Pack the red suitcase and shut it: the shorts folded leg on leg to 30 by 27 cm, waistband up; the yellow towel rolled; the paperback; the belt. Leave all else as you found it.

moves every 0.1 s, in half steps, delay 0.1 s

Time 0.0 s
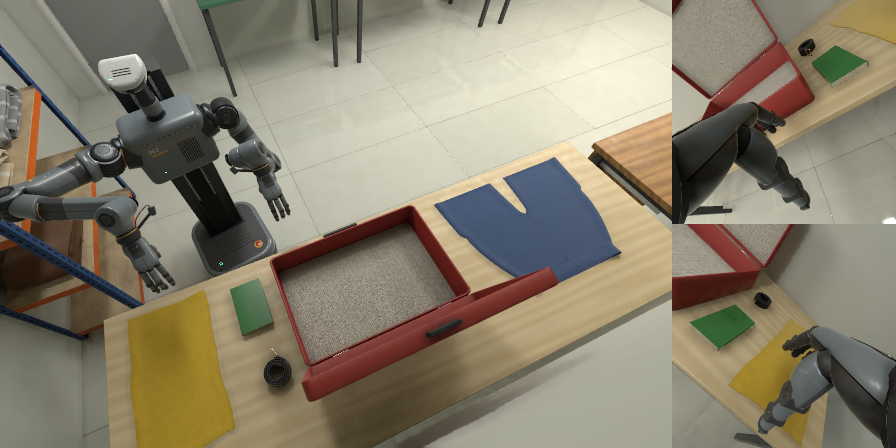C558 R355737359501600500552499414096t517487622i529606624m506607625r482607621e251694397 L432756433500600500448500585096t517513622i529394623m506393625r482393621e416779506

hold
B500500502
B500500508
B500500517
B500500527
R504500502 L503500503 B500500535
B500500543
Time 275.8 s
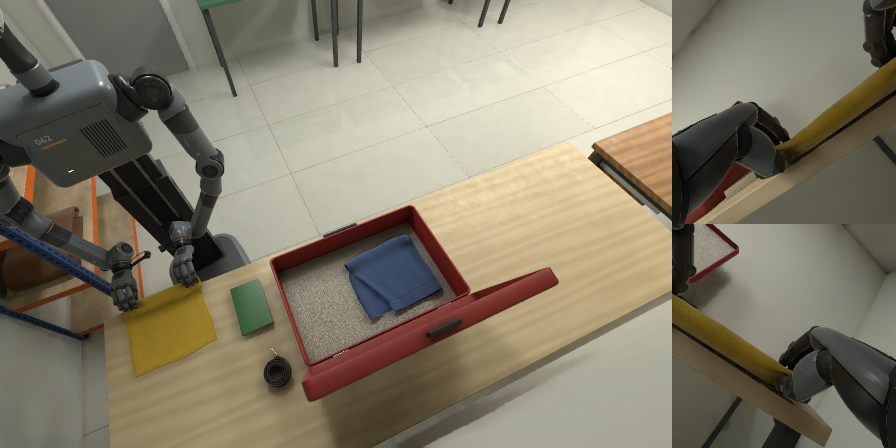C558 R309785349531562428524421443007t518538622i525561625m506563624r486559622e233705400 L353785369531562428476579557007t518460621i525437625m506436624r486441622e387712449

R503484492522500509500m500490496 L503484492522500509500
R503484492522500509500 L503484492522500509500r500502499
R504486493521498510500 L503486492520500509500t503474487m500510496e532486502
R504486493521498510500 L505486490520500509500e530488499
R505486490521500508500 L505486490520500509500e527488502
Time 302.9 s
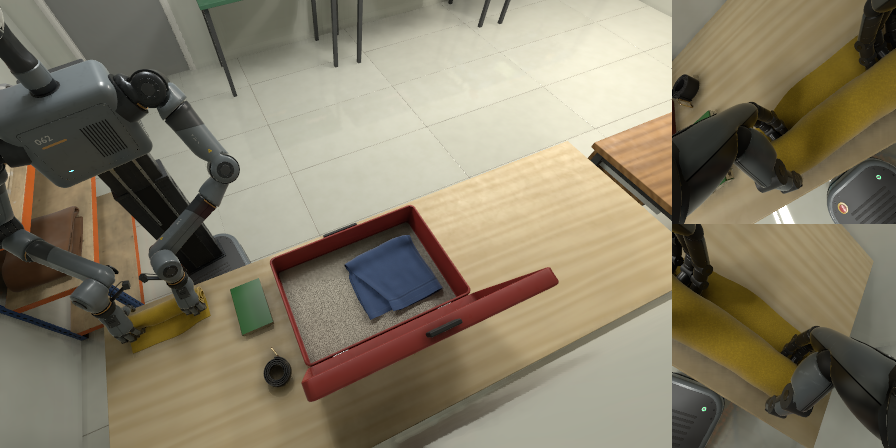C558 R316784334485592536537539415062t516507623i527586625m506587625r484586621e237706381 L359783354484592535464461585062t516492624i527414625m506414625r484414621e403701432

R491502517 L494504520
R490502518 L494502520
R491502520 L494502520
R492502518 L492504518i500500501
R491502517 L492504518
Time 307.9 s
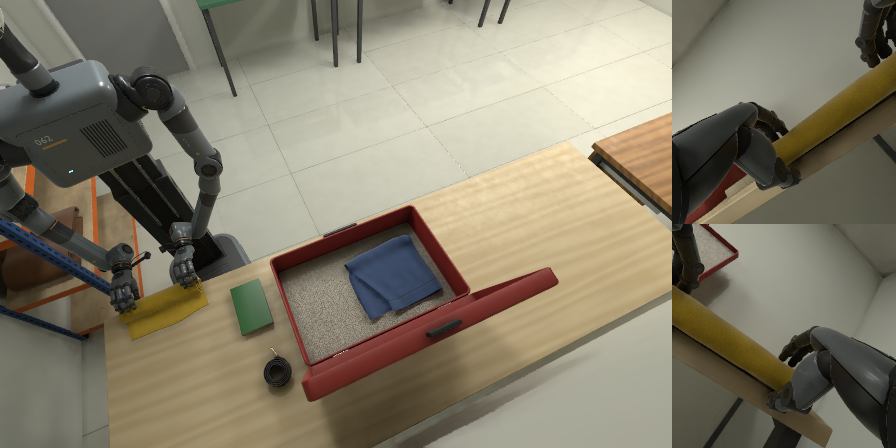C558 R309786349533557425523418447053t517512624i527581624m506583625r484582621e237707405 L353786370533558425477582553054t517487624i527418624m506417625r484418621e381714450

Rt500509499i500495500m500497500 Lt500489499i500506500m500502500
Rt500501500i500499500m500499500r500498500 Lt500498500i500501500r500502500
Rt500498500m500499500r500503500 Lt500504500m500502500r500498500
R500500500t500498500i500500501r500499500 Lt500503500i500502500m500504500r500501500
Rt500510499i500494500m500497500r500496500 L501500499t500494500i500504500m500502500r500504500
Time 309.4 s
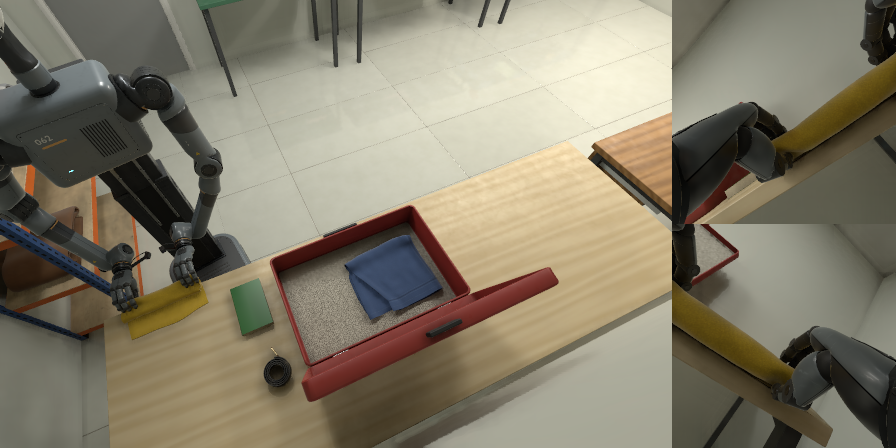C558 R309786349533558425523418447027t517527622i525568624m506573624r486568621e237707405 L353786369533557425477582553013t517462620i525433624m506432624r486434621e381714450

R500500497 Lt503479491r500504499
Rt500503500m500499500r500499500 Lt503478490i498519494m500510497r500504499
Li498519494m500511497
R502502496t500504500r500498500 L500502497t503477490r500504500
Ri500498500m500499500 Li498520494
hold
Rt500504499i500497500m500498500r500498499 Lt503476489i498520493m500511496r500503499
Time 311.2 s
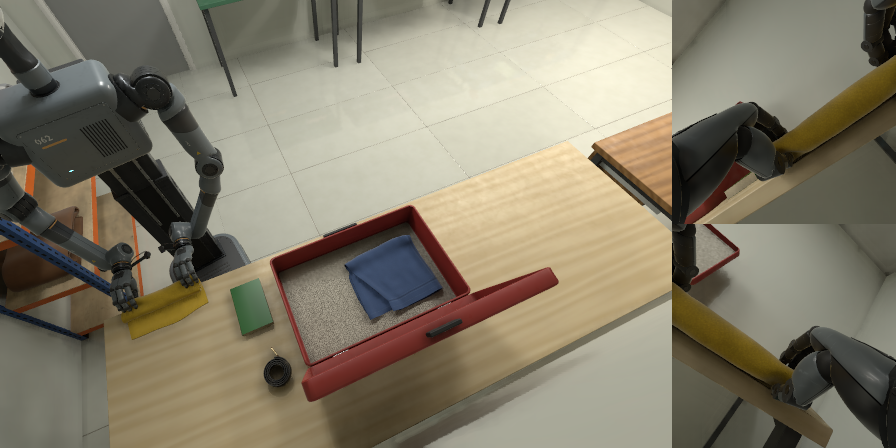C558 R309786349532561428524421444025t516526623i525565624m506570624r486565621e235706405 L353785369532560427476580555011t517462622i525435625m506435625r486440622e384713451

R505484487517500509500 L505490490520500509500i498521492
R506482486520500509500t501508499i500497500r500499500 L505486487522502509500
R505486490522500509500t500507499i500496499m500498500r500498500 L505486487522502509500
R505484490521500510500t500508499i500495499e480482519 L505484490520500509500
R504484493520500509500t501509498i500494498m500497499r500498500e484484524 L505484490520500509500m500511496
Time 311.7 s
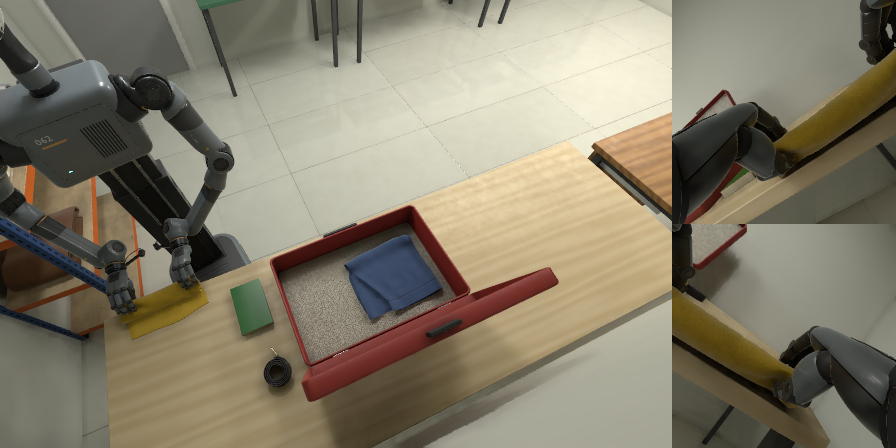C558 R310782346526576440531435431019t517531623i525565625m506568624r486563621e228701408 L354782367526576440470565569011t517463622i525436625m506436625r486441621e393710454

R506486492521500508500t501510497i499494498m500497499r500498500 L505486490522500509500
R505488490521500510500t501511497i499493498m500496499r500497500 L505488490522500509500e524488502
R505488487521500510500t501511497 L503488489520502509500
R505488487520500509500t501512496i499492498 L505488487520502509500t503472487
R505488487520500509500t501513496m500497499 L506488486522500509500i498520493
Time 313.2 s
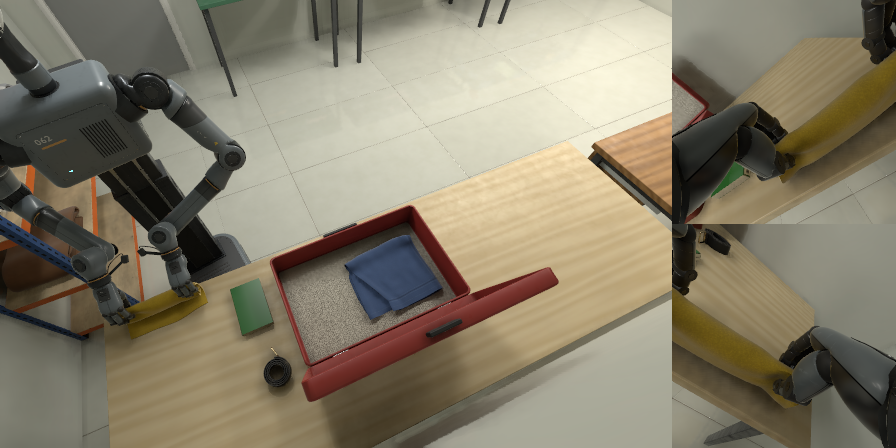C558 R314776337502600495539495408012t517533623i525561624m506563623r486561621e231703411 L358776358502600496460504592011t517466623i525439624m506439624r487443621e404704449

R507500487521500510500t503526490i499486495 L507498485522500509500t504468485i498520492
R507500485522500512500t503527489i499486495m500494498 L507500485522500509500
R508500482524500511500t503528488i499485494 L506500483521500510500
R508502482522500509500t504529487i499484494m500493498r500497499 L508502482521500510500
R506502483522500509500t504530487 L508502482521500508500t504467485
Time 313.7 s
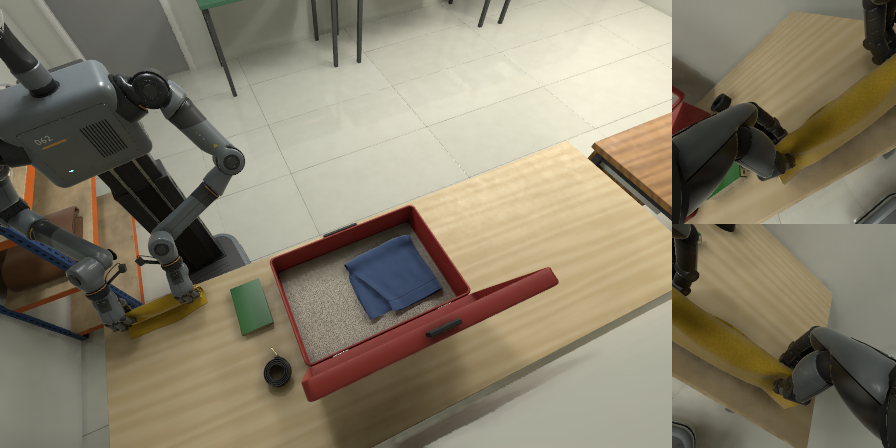C558 R316776334494599514539515409011t517533623i525560624m506562623r486559622e234706398 L360776354494599514461484591011t517466623i525439624m506439624r487444621e404703442

R508502482521500510500t504531486i499484494 L508502482521500508500
R508502482521498510500t504533486i499483494m500493498 L508502482522500509500r500502500
R508504482522500509500t504533485 L509504480522500509500e498486460
R509504480522500509500i499483494 L508504482521500510500e497486459
R510508479521500510500t504534484i499482493m500492497r500497500 L510506479521500510500
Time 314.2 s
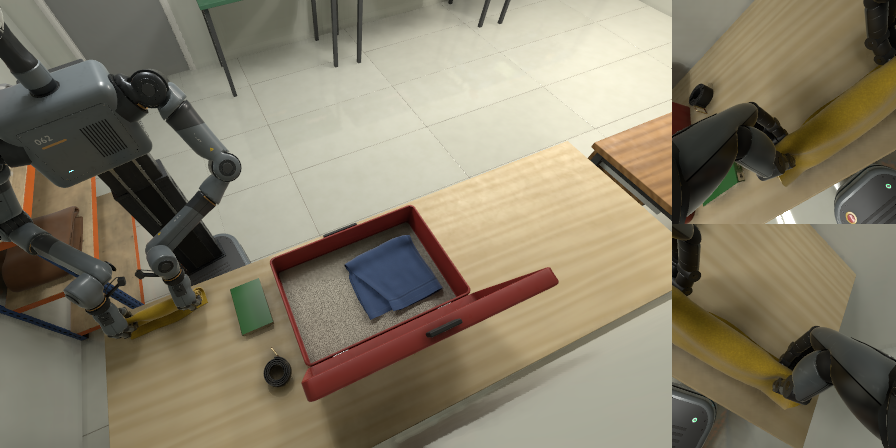C558 R318777329485592535537538415011t517533624i525559624m506561623r486559621e242709386 L361777350485592535463462585011t517467623i525439624m506440624r487444621e403700431

R509510478521500510500 L510508479521500510500
R509512478521500508500 L510512479521500508500
R509512478521500508500m500493498 L509514478521500508500
R509512478520500509500 L509514478520500509500
R509512478518500508500m500493498r500498499 L510512479518500508500m500510496
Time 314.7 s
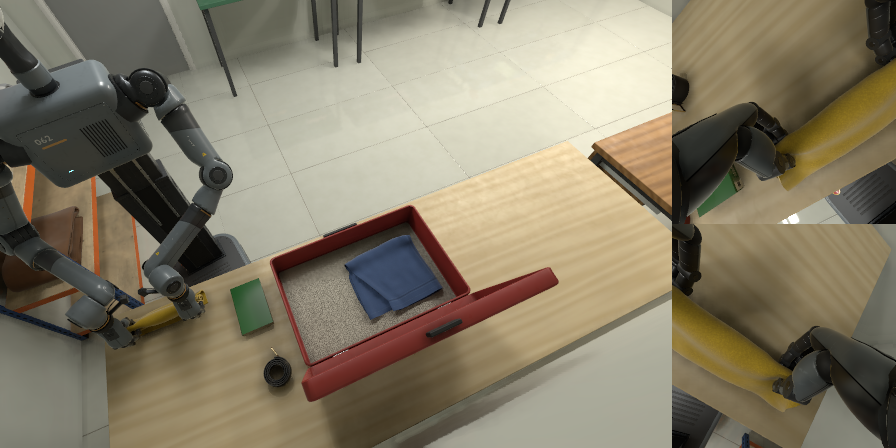C558 R320780324478584550533555423010t517532624i525558624m506560623r487557622e252709375 L364780345478583551467445577011t517467623i525440624m506440624r487444621e398697420

R508514479515500507500t505535484r500497499 L509512480514500506500
R509514480514500506500i499482493 L509512480511500506500
R509514480511500506500 L509512480511500506500
R508512482510500505500 L508512482513500505500
R505510485510500505500 L507510485508500503500
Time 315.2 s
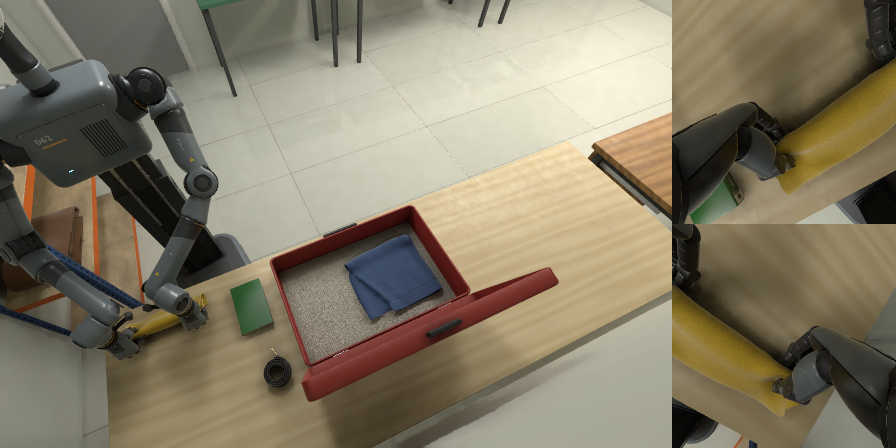C558 R322783320474576560530565430010t517532624i524558624m506560623r487557621e262708366 L366783340474575561470434569011t517467623i525439624m506440624r487444621e388693409

R505508487508500503500 L506508489504500502500
Rt504535485 L503506494503500500500
hold
hold
Rt504534485i499483493
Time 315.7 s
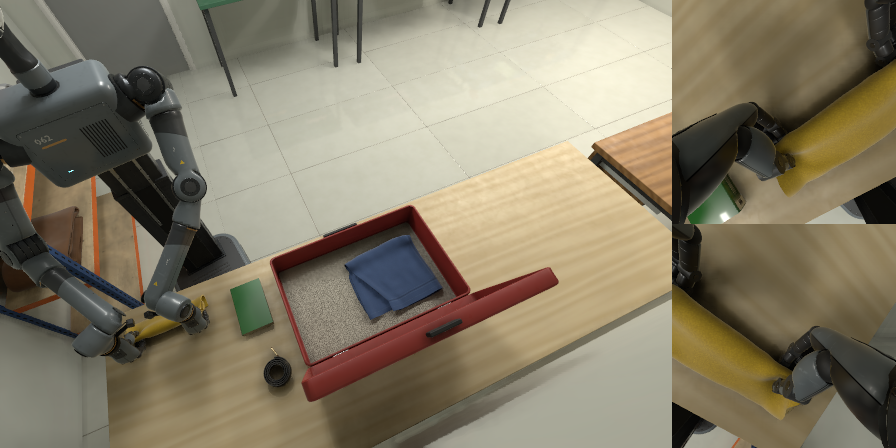C558 R322784318473573563529568433011t517532624i524558624m506560623r487557621e265707364 L366784339473573563471432567011t517467623i525439624m506440624r487444621e384691405

Rt504533486
R500500500t503526490i499488495m500495498r500499500 L501500501t503474490i499514495m500507497r500499500
R499498501500498500500t501512496i500497499m500499500r500502500 L500498503t501489497i500505498m500502499r500496500
R497498503t500497499i501507500m500505501r499508499 L501496504499498501500t500504500i500496500m500495500r499492499
R498498504t500500499i500503500m500501501r500505499 L501494504t500501500i500499500m500498500r499494499
R500496503497500500500t500496499i501507500m500506501r499509499 L500496503499500499500t499507500i501494500m500494500r499490499
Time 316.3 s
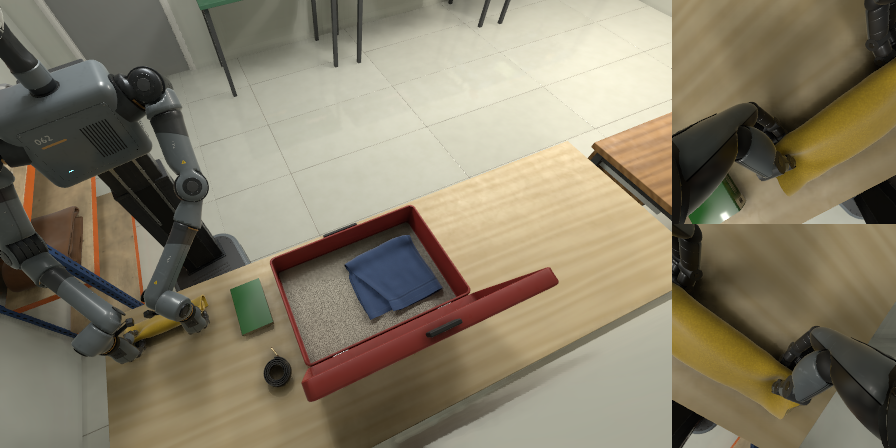C558 R322784319472573562529568433018t517528624i525563625m506564624r486562621e264708364 L366783339472573562471432567018t517470624i525436625m506436625r486439621e387692407

R500496503496500498500t500499499i500504500m500503500r500504500 L499496501496500498500t499502500i500498500m500498500r500495500
R499496501496500498500t500494499i501509500m500509500r499508500 L499496501496500498500t500508499i501493500m500492500r499493500
R499496501496500498500t500497500i500505500m500505500r500502500 L500496500496500498500t500503499i500498500m500498500r500499500
R500496500496500498500t500492500i501507500m500507500r499506500 L500496500496500498500t500509499i501494500m500495500r500494500
R500496500496500498500t500496500i500502500m500502500r500503500 L500496500496500498500t500503500i500499500m500499500r500498500
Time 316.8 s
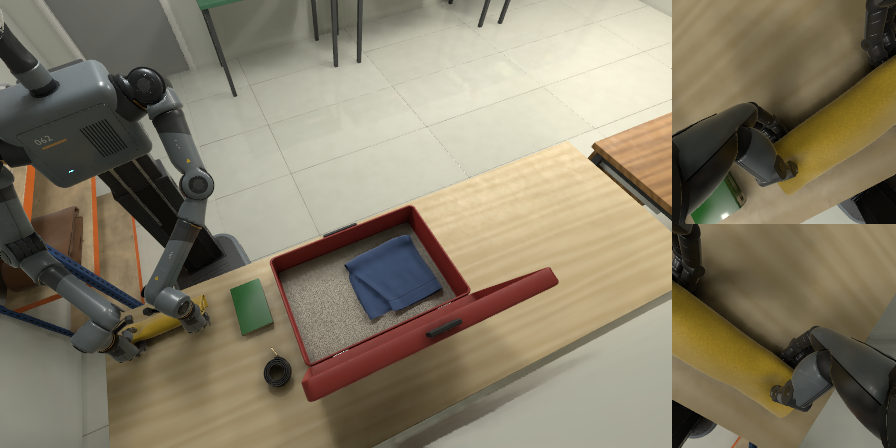C558 R322783319473576559530565430034t517522623i526573625m506572625r485571621e262708366 L366782339474576560470435569033t517479623i526429625m506429625r485430621e389693409

R500494500494500497500t500493500i501506500m500506500r499508500 L500496500494500497500t500506501i501494500m500493500r499493500
R500496500493500496500t500498501i500501500m500502500r500503500 L500496500492500497500t500501501i500498500m500497500r500497500
R500496500492500497500t500493501i501506500m500507500r499507500 L499496501492500497500t500505500i501493500m500493500r499492500
R500496500492500497500t500498500i500501500m500502500r500502500 L500496500492500497500t500500499i500498500m500499500r500498500
R500496500490500495500t500494500i501507500m500507500r499507500 L500496500492500497500t500506500i501494500m500494500r499494500
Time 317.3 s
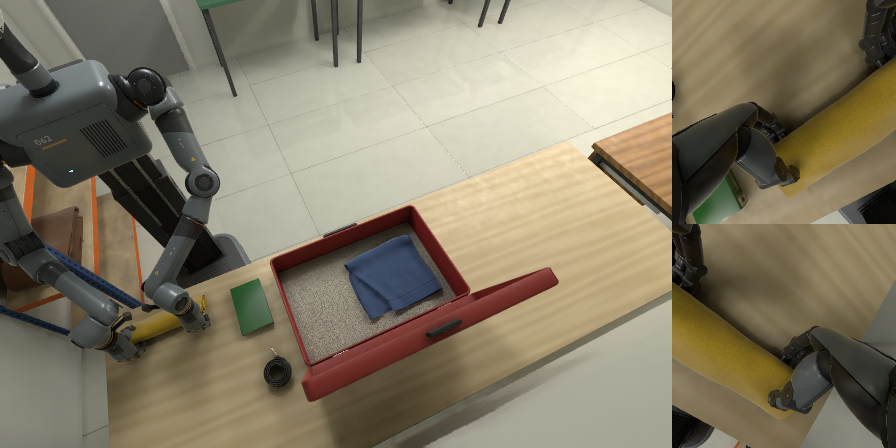C558 R322782319475580555532560427048t517515624i526579625m506579625r485579621e259709368 L366781339476580555468440573045t517484624i526423625m506422625r485422621e393695413

R500498500490500495500t500499500i500501500m500501500r500501500 L500496500490500495500t500501500i500499500m500499500r500499500
R501494501489500494500t500494500i501506500m500506500r499506500 L501496501489500494500t500507501i501494500m500493500r499494500
R498492504486500494500t500498500i500502500m500501500r500502500 L498494504486500494500t500502500i500498500m500498500r500499500
R497492506482500492500t500493500i501507500m500507500r499507500 L498492507485500493500t500506500i501493500m500493500r499494500e525504526
R497492508485500493500t500490500i501510500m500510500r499510500 L497492506483500494500t500510500i501490500m500490500r499490500
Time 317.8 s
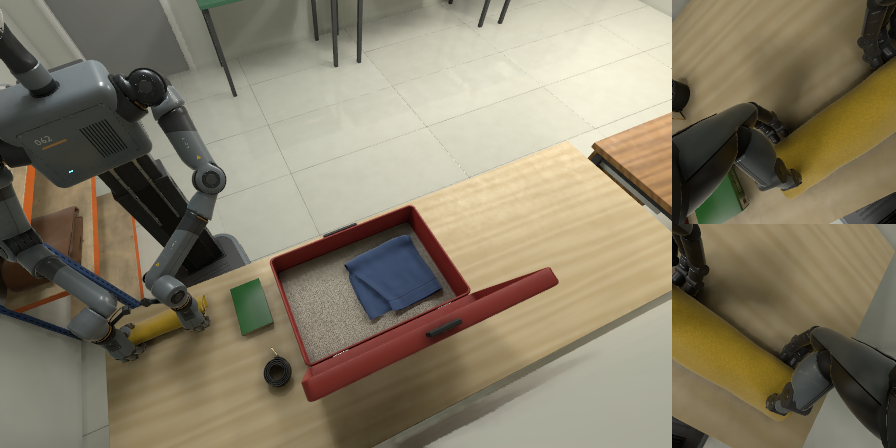C558 R322780318480587545535550420058t517509624i527584625m506584625r484584621e253709373 L366780339480587546465450579056t516490624i527417625m506417625r484417621e398696418

R498494504490500495500 L498494504489500497500t500511500i501490500m500490500r499489500
R500498500
hold
hold
Rt500498500i500501500m500502500r500502500 L500500500499500499500t501502500i500498500m500498500r500498500
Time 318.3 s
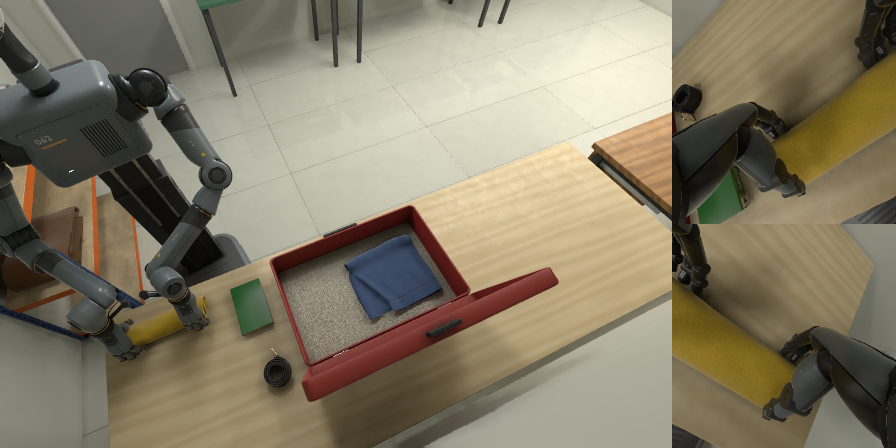C558 R322780319482590540536544417078t516500624i528594625m506594625r483594621e251709375 L366779339482590540464456582078t516501624i528407625m506406625r483406621e399697421

R500502506493500496500t500496500i500504500m500504500r500504500 L498502504493500496500t501503500i500496500m500496500r500496500
R497502511485500493500 L497504508486500494500t500503500i500496500
R495504513482500492500t500494500i501506500m500506500r499506500 L494504511482500492500t500505500i501494500m500494500r500495500
R494504511483500491500t500497500i500503500m500503500r500503500e474496525 L494504511480500491500i500497500m500496500
R495506510483500491500t501494499i500504500m500507500r499507500 L494506511483500491500t500506499i501495499m500493500r499494500
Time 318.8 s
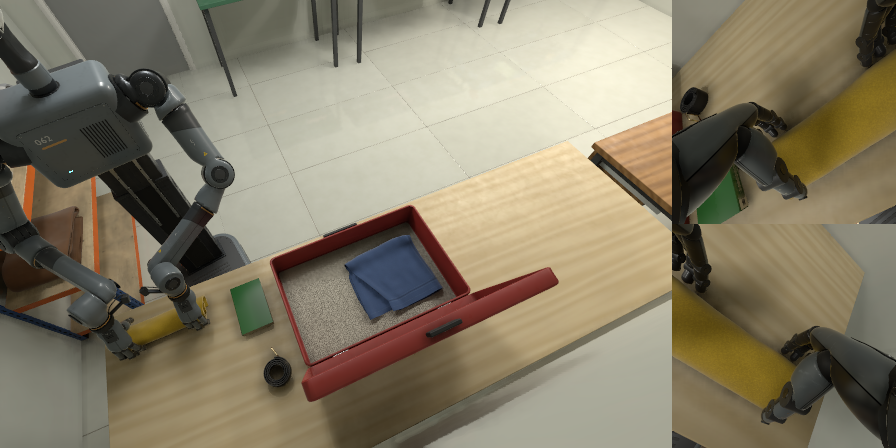C558 R321781321487595529538531413091t516493623i529601625m506600625r483600621e246709381 L365780341488595528462469587091t517507624i529399625m506400625r483400621e401699426

R495508510480500491500i500504499 L494508508483500491500
R497512508478500491500 L496514507478500491500
R497518506476500489500r500501500 L498518507476500489500
R497522506475500488500 L498522507475500488500r500499500
R497520506476500489500 L497522506476500489500
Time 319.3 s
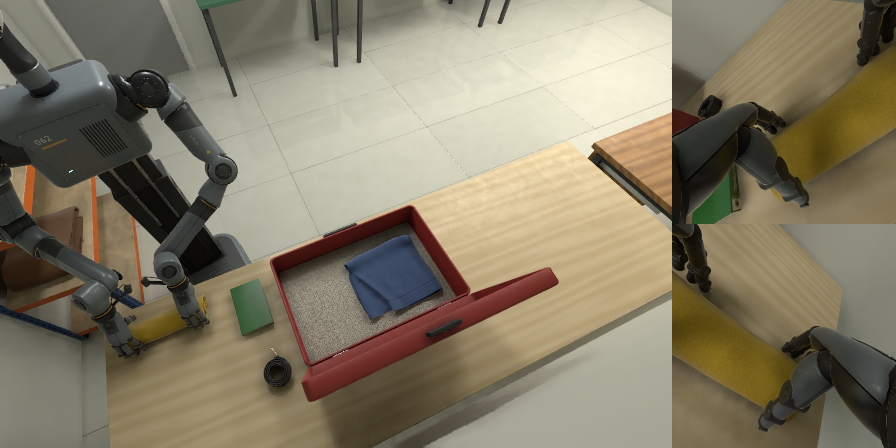C558 R321784322495599511540512409096t517489623i529601625m506605625r482605621e242709390 L365783342496599511460488591096t517511623i529396624m506395625r482396621e399703434

R498514504485500493500 L498514504485500495500
hold
L501500499499500499500
Rt500502501i500501500m500499500r500497500 Lt500498501i500502501m500503500r500503500
Rt500503501i500499500m500500499r501494500
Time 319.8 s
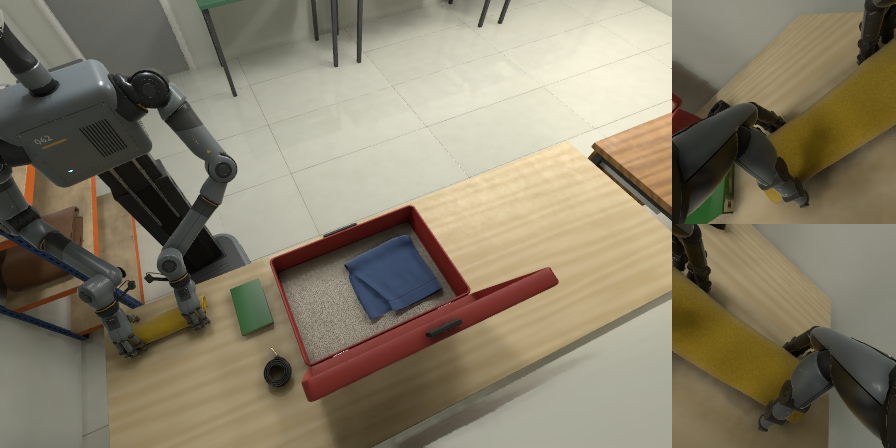C558 R321786322500600502541502409096t517489623i529601625m506605625r482605621e242710394 L365786342500600502460498592096t517511623i529396624m506395625r482395621e398704436

Rt500514503i500493502m500496500r501494500 L499500501
Rt500501501i500501500m500501500r500499500
Rt500508502i500496501m500497501r500497500 Lt500498501i500501500m500501500r500503500
Rt500517502i499490501m500494500r500497500 Lt500497501m500500499r500505500
Rt501532502i499483502m500489501 Lt500486503i500505501m500503500
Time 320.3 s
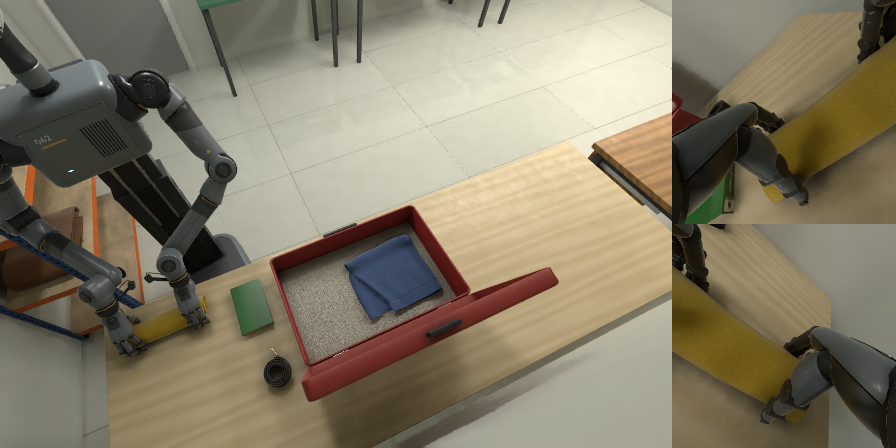C558 R321786322500600502540502409079t517502626i528593627m506601625r483598621e242710394 L365786342500600502460498592090t517507624i528403626m506398625r483400621e398704436

Rt501529500i499487500m500491500 Lt500499500i500498499m500499500r500501500
Rt501517499r500498500 Lt500488502i500501500m500504500r500502500
Rt500501499i500501498m500499500r500497500 Lt500479501i500506500m500507500
Rt500502497i500493498m500488499r500496500 Lt501469500i499512501m500510500
Rt499495498i500496498m500492499r500498500 Lt501473498i499510500m500508500r500502500
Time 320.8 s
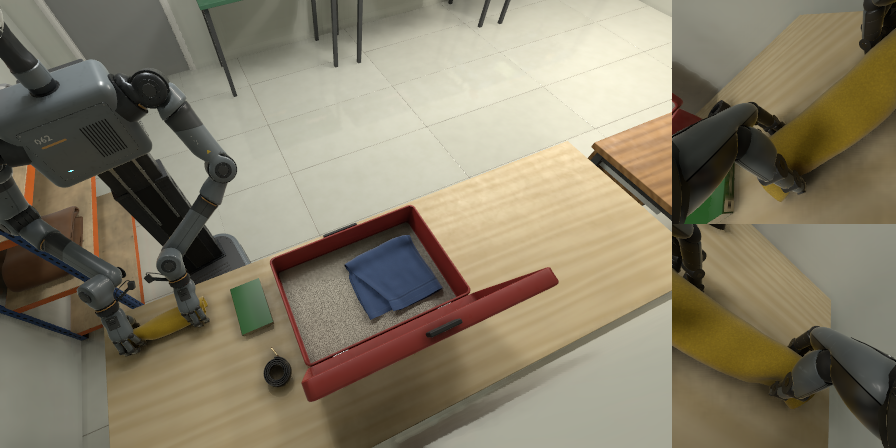C558 R321786322500600502540502409045t518525626i527582627m506593625r483595621e242710394 L365786342500600502460498592063t517488626i527413628m506404625r483403621e398704436

Rt499482499i501507499m500501499r500501500 Lt501483497i500506499m500506500r500503500
Rt499473499i502518499m500511500r500503500 Lt501482492i499516493m500521498r501506500
Rt499476499i502517499m500511500 Lt501480492i498523492m500530497r501511500
Rt500486499 Lt500490496i499516493m500523498r501515500
Lt500498500i500506498m500511500r502517500
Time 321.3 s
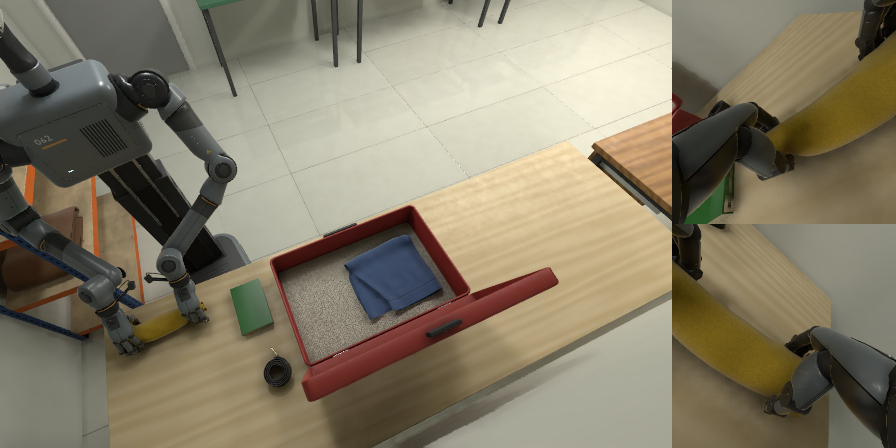C558 R321786322499600502540502409081t517498624i528595625m506596625r483596621e242710394 L365786342500600502460498592015t518464621i525435624m506430624r484415621e398704436

Rt500499500 Lt500501500i500503499r502517500
Rt500502500i500498500m500497500r500498500 Lt500501500i500502500m500504499r501511501
Rt500504500m500499500r501494500 Lt500507501i500495501m500497500r500502501
Rt500515501i499492501m500495500 Lt499520502i502482501m500484500r499486501
Rt500501500i500499500m500499500r500499500 Lt499529501i502474500m500477500r498477500
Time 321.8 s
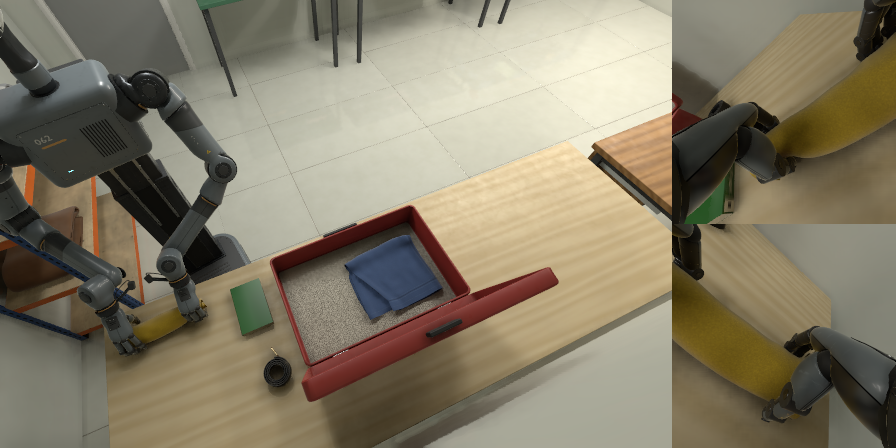C558 R321786322500600502540502409075t517502624i528593625m506594625r483591621e242710394 L365786342500600502460498592032t517475624i526428625m506426625r485427622e398704436

R499500501t500506500i500495500m500496500r500496500 Lt500527499i502478499m500480499r498480499
Rt500507500i500495500m500496500r500495500 Lt500515499i501488499r499488499
Rt500505500i500496500m500497500
Ri500497500m500497500r500496500
Rm500497500r500496500 Lt500497500i500503500m500502500r500502500
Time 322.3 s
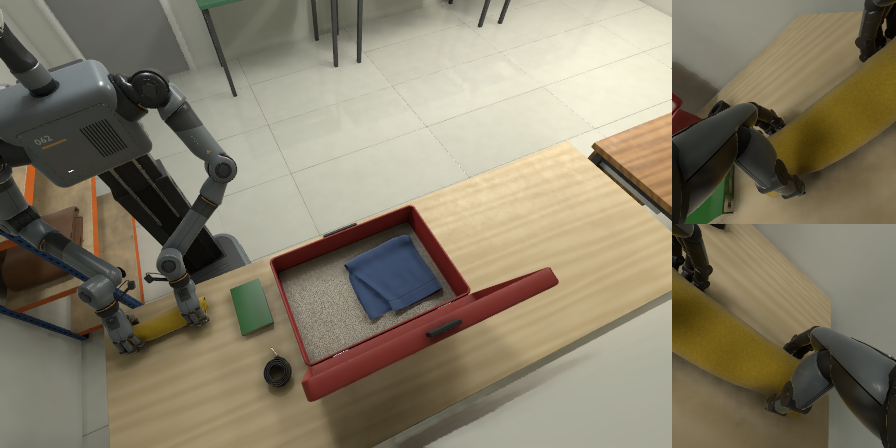C558 R321786322500600502540502409062t517510624i527587625m506590625r484587621e242710394 L365786342500600502460498592077t517500623i528406625m506407624r483406621e398704436

Rt500498500i500500499m500499500r500499500 Lt500492501i500505501r501507500
Rt500495500i500503500m500501500r500504500 Lt500498500i500502500r500501500
Rt500494499i500505500m500503500r499507500 Lm500501500r500500499
Lt500502500r500498500
hold
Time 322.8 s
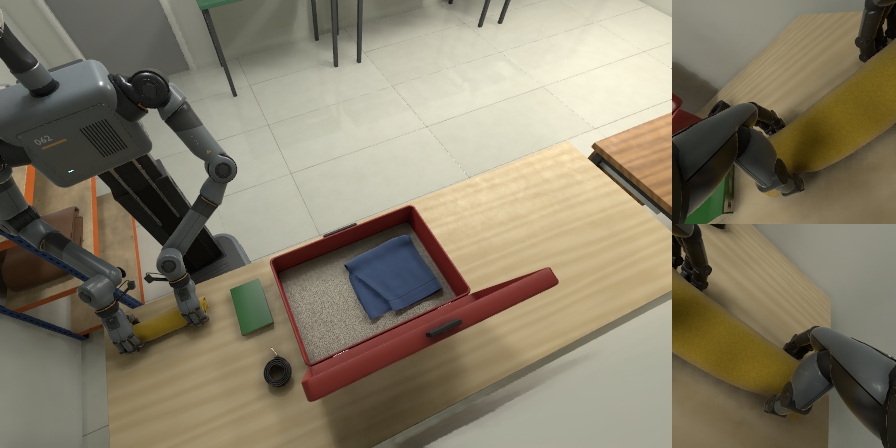C558 R321786322500600502541502409069t517505624i527590625m506590625r484589621e242710394 L365786342500600502460498592072t517497624i528409625m506409625r483409621e398704436

Rt500502500i500498500m500498500r500498500 Lt500498500i500503500m500503500r500503500
Rt500510500i500496500m500497500r501494500 L499500501t500496500m500501500r501506500
Rt501519499i499490500m500494499 Lt501485500i499509501m500504500
Rt501523498i499488500m500493499r500495500 Lt500500499i500501500m500501500r500501500
Rt501514499m500493500r501494500 Lt500492500i500506500m500504500r500504500
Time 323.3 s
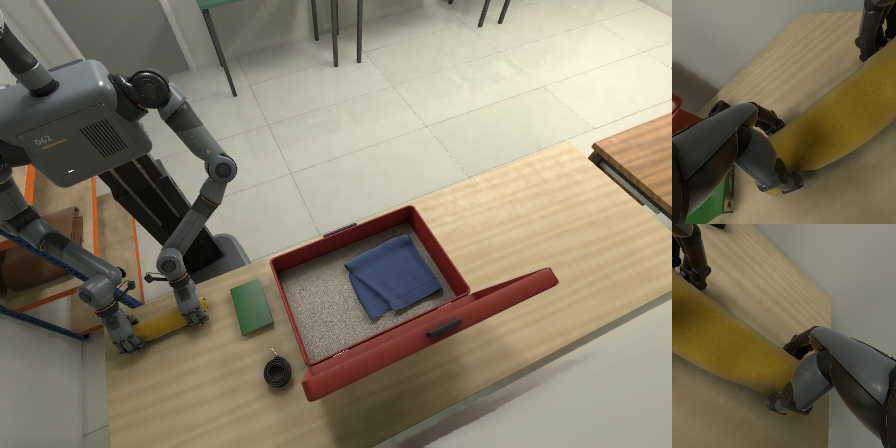C558 R321786322500600502540502409047t517520623i527581625m506585624r484585621e242710394 L365786342500600502460498592059t517489624i527415625m506412625r484414621e398704436

Rt500505499i500494499m500493500r501491500 Lt500487499i499510499m500508500r501507500
Ri500496499m500494500r501491500 Lt500488500i499508500m500506500
Rt500496501i500500499m500498500r500497500 Li500506499m500506499r501507500
Rt499489502i501506501m500504501r500505500 Li500504500m500506500r501508500
Rt499485501i501509501m500507501r499509500 Lr501508500
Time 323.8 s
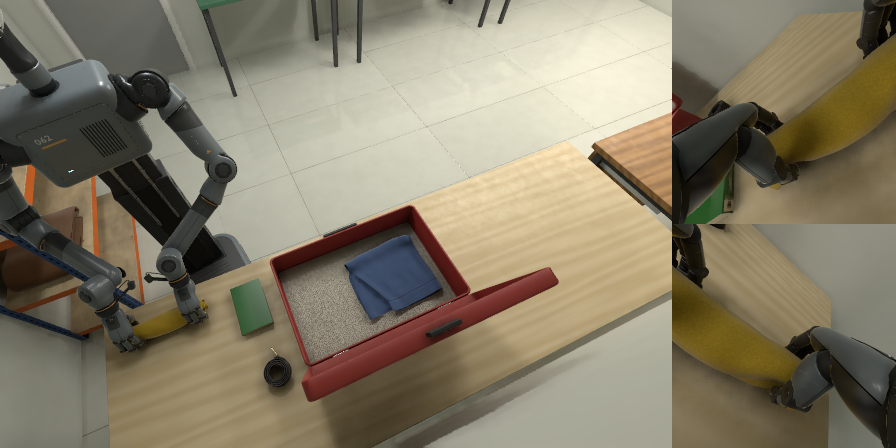C558 R321786322500600502541502409042t517520623i526578624m506579624r485578621e242710394 L365786342500600502460498592041t517480624i526424624m506420624r485423621e398704436

Rt500487500m500506500r499508500 Lt500500499m500504500
Rt500493500 Li500502500m500503500r500504500
Li500502500r500503500
Rm500501500
Rt500503500i500498500m500498501r500498500 Lt500500501i500501500
Rt500506500m500498500r501494500 Lt500502501i500498500m500498500r500497500
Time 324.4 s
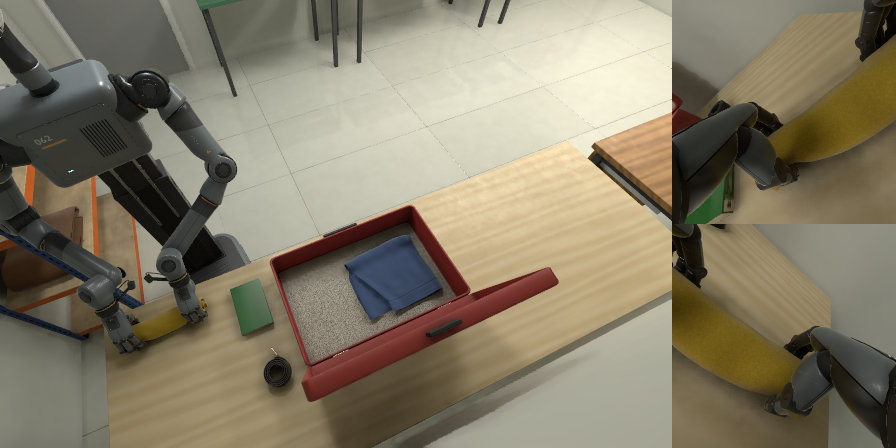C558 R321786322500600502540502409060t517508624i527585625m506585625r484585621e242710394 L365786342500600502460498592038t517481623i526427625m506425624r485431621e398704436

Rt501518498i499491499m500495499 Lt500506501i501494500m500495500r499491500
Rt502530494i499484498m500491498r500495500 Lt500507500i501491500m500492500r499489500
Rt502524495i499485498m500491499r500495500 Lt500507500r499490500
Rt500510498i499491499m500492500r501492500 Lt500504500
Rt500499501i500496500m500494500r501491500
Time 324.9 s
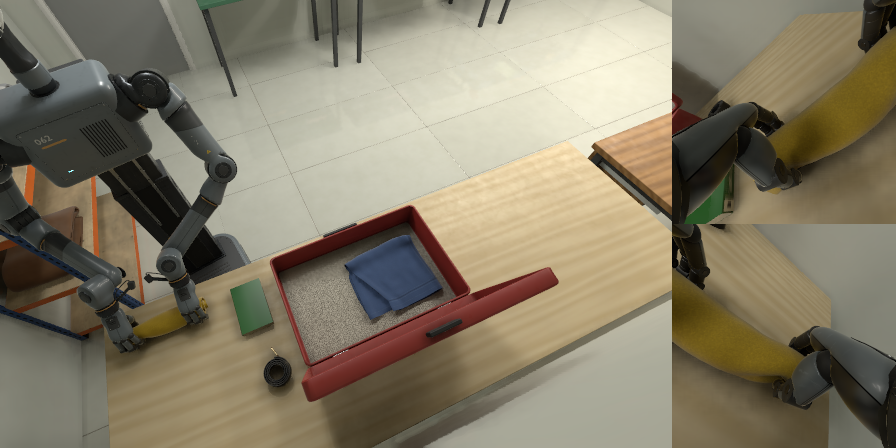C558 R321786322500600502541502409024t518532621i526571624m506574624r485574621e242710394 L365786342500600502460498592056t517490624i527418625m506417624r484418621e398704436

Rt499497501r501492500
Rt500497501i500498500m500497500r501494500 Lt500497500i500502500m500502500r500502500
Rt500495501i500501500m500500501r500499500 Lt500491499i500504500r501506500
Rt499490502i501507501m500505501r499507500 Lt501483498i499509499m500504499
Rt499486502i501510501m500509501r499511500 Lt501478496i499512499m500506499r500505500
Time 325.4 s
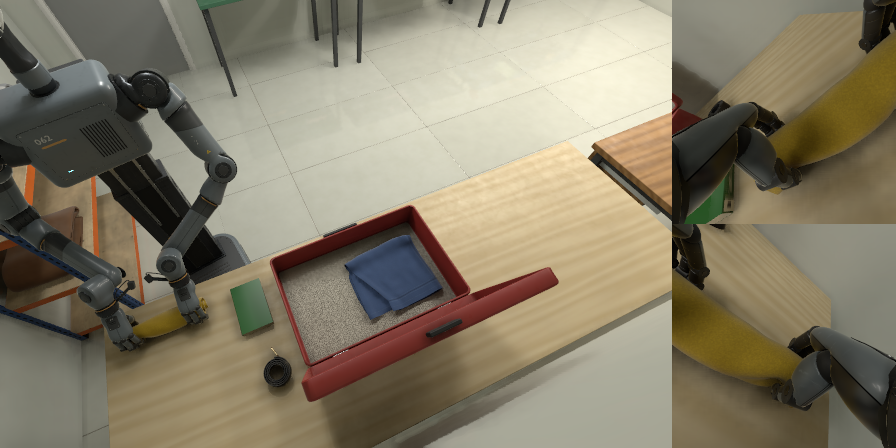C558 R321786322500600502540502409032t517524623i526572624m506573624r485570621e242710394 L365786342500600502460498592045t517482623i526422624m506419624r485422621e398704436

Rt499488501i501509500r499510500 Lt501487498i499508499m500506499r500504500
Ri500504500 Lt500496500m500505500r501506500
Lt500501501i500502500m500504500r501507499
Rt501500500 Lt500502501i500501500
Rt501503500i500497500m500498500r500498500 Lt500502500
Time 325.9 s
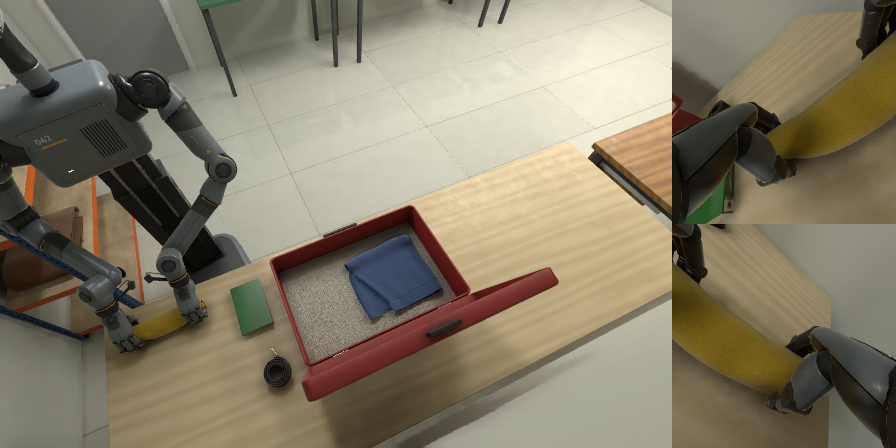C558 R321786322499600502540502409051t516513624i527580625m506580625r484580621e242710394 L365786342500600502460498592030t517473623i526428624m506426624r485430621e398704436

Rt501508500r500494500 Lt500503501i500499501m500500501r500499500
Rt501514498i500494499m500496499 L501502501t500507501i500496501m500497501r500495500
Rt501520497i499491499m500494499 Lt500508501i500495501m500496501r499492500
Rt500512498i499493499r500496500 Lt500508500i500496500
Rt500505500r500496500
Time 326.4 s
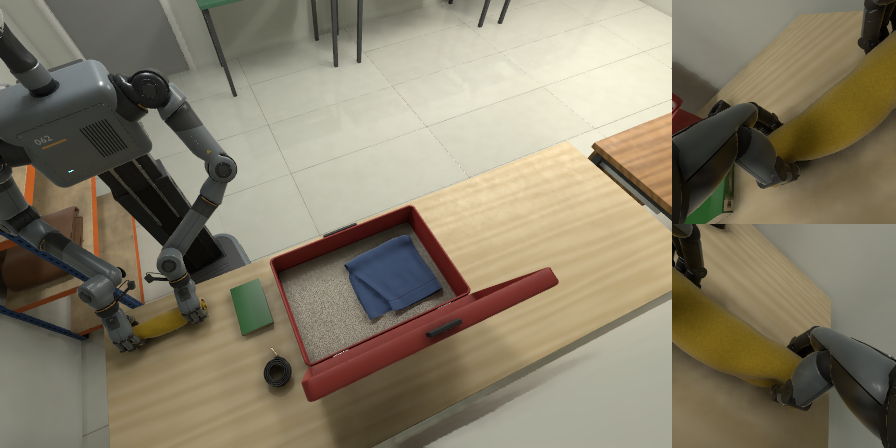C558 R321786322500600502541502409028t517529622i526573624m506574624r485573621e242710394 L365786342500600502460498592045t517484624i526423625m506422625r485423621e398704436

Rt500500501m500497500r500495500 Lt500502500
Rt500499500i500498500r500496500
Rt500499500r500496500
hold
Rt500499500i500499500
hold
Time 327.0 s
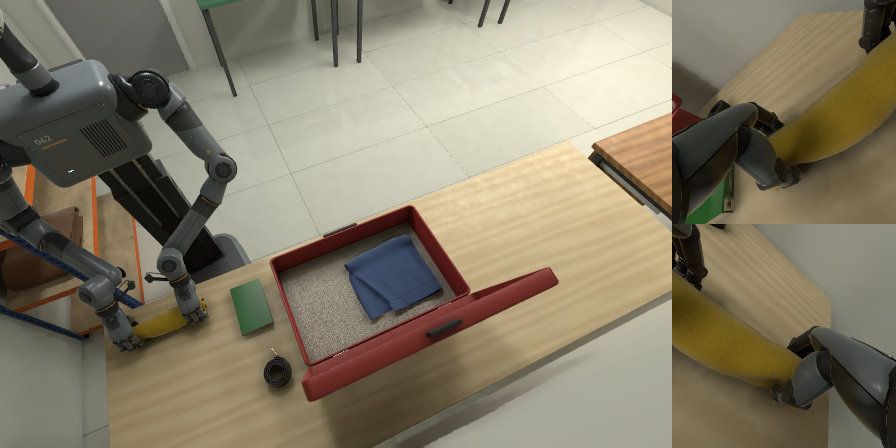C558 R321786322500600502540502409032t517524623i526572624m506572624r486568621e242710394 L365786342500600502460498592046t517485624i526422625m506422625r485422621e398704436

hold
Ri500500501
Rt500500501 Lt500504500i500496500m500496500r500496500
Rt500496500i500503500m500504500r500505500 Lm500495500r500495500
Rt500495500m500503500r499507500 L500498500m500496500r500496500
R500500503t500489500i501509500m500509501r499511500 Lt500506500i501494500m500494500r499494500
R500498503497502500500t500496500i500502500m500502500r500505500 L500498500499500501500t500503500i500496500m500497500r500497500
Rt500493500i501506500m500506500r499508499 Lt500508500i501492500m500492500r499492500
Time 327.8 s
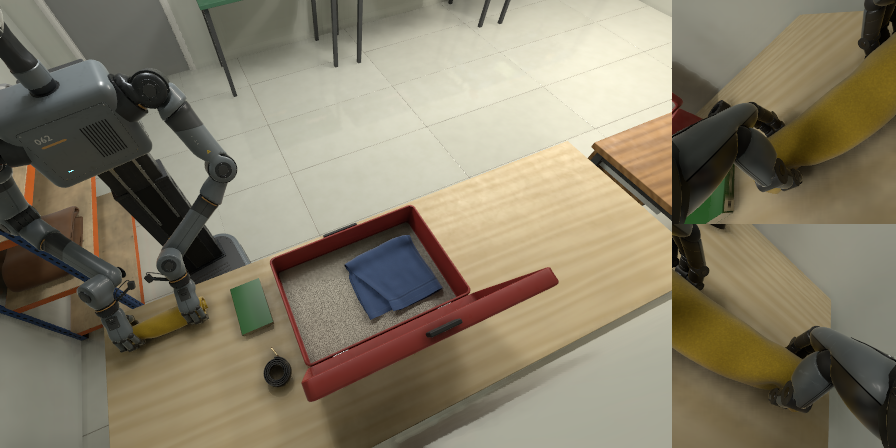C558 R321786323500600501540501408048t517515624i526579625m506579625r485577621e242710395 L365786342500600502460498592060t517492624i527415625m506415625r484415621e399704436

Rt500498500i500501500m500502500r500504500 L500500503t500503500i500497500m500497500r500497500
Rt500492500i501507500m500508500r499508500 L500500503499500499500t500507500i501493500m500493500r499493500
Rt500498500i500502500m500502500r500502500 Lt500504500i500497500m500497500r500497500e506496497
R500498500t500493500i501507500m500507500r499507500 Lt500508500i501492500m500492500r499492500
Rt500497500i500503500m500502500r500503500 L500498500t500504500i500497500m500496500r500496500
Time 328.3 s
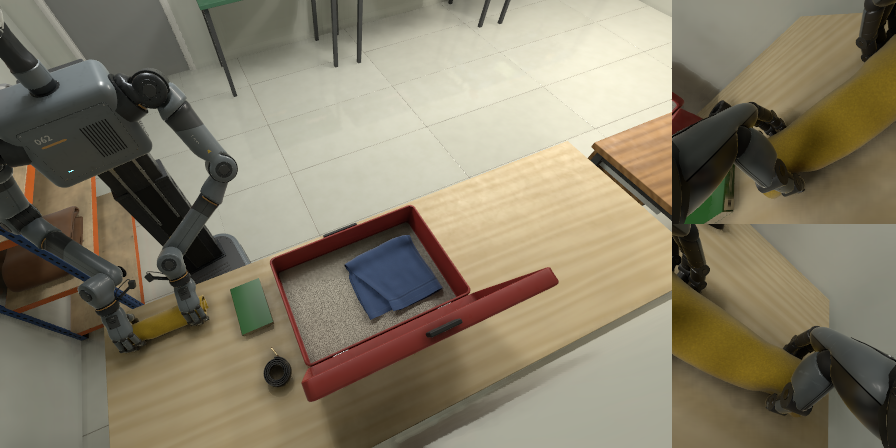C558 R321786323500600501540501408058t517510624i527584625m506584625r484584621e242710395 L365786343500600501460500592074t517499624i528408625m506408625r483408621e399704436

R499498501497500500500t500492500i501508500m500508500r499508500 L500498500499500501500t500508500i501492500m500492500r499492500
R497494500t500497500i500503500m500503500r500503500 L500496500t500504500i500496500m500496500r500496500
R492480497t500493500i501507500m500507500r499507500 L497490500t500507499i501494500m500492500r499493500
R486468494t500496500i500503500m500504500r500504500 L494486500i500497499m500495499
R483462494t500491500i501508500m500508500r499508500 L494484497t500504499i500496499m500496499r500496500
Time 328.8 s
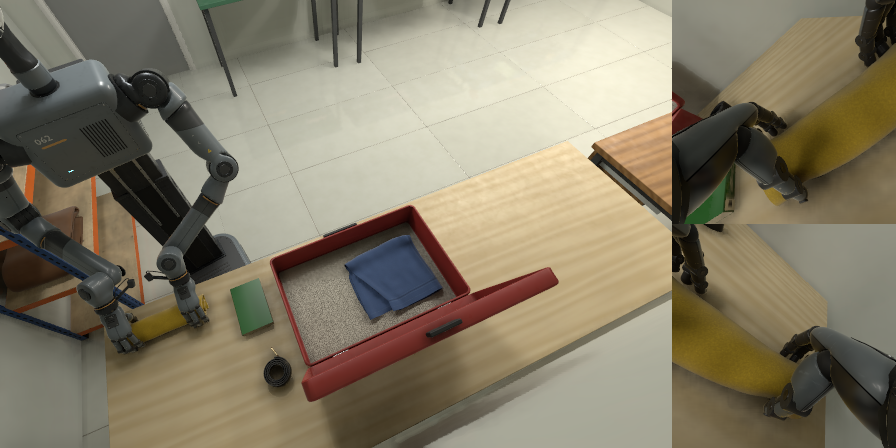C558 R319783322500600499540500408075t517501624i528593625m506593625r483593621e240709396 L364784343499600500460500592094t517509623i529398625m506398625r482398621e400704437

R479460495t500489499i501510500m500512500r499509500 L490484495r500498500
R463456493i501509499r499509500e458476493 L482488492m500499500
R451452492e446468493 L472492491
R444450490e446466499 L468494489
R442450491 L469494488
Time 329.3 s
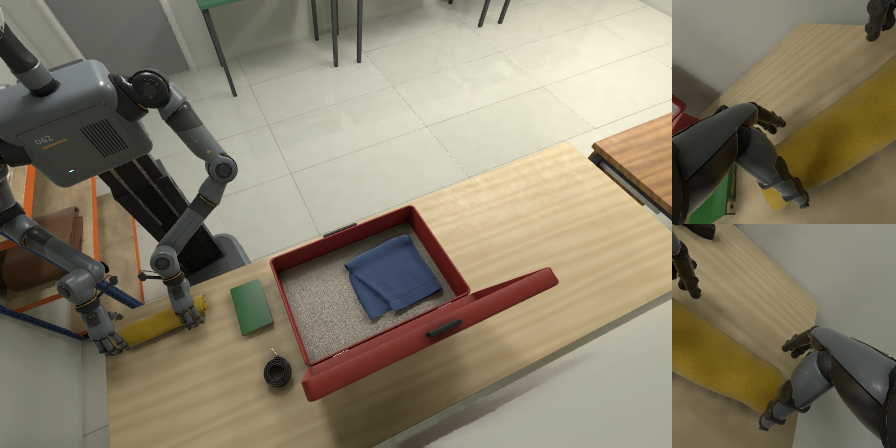C558 R310771320500600499539499408096t516489623i529604624m506605625r482604622e228702395 L360781341499600500460500592096t517511622i529396624m506395624r482395621e397704434

R444450490 L469494488
R448452494 L469496488
R452454502501498501500 L465500486
R455460507 L465504486
R454462510 L465506486
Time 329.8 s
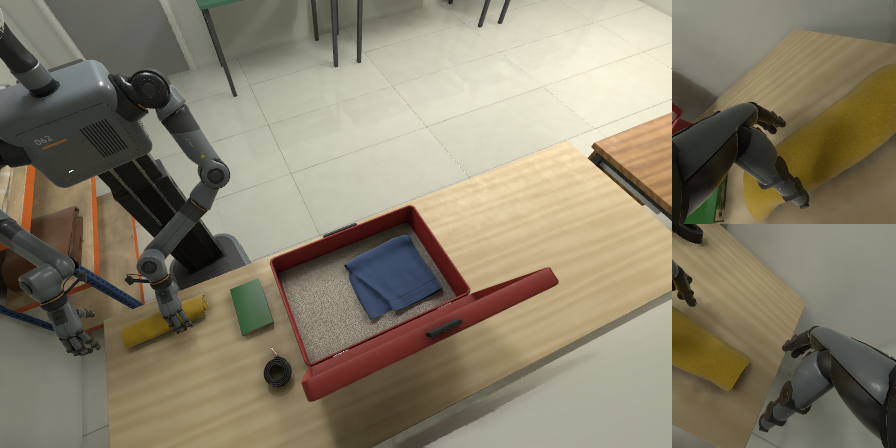C558 R295758319500600500540500408096t516489622i529604624m506605625r482604622e216691398 L351781337499600500460500592096t517511622i529395624m506395624r482395621e391706430

R454462510 L465508486
R456462509 L464508485e472498477
R457466510500500500500 L468508486
R499494501499500499500 L498496507 B500500500
R496494501 L512492513
